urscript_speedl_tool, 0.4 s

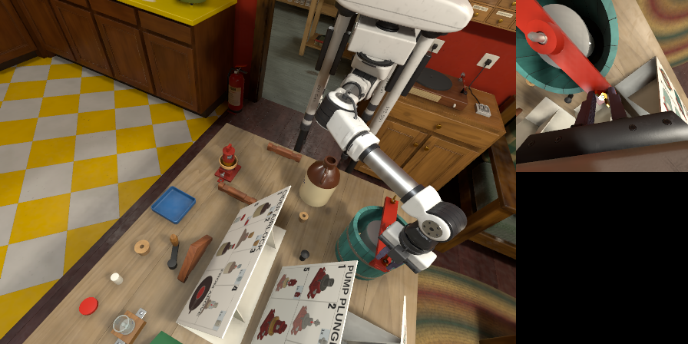R 423 633 241, 0 100 0, 60 0 -80, 23. Base. Camera 1613, 9 77 63, 99 -11 0

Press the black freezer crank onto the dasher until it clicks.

speedl(in_tool([-0.001, 0.000, -0.017, 0.00, 0.00, -0.01]), a=5)
rq_move(180)
set_base([0.000, 0.000, 0.000])
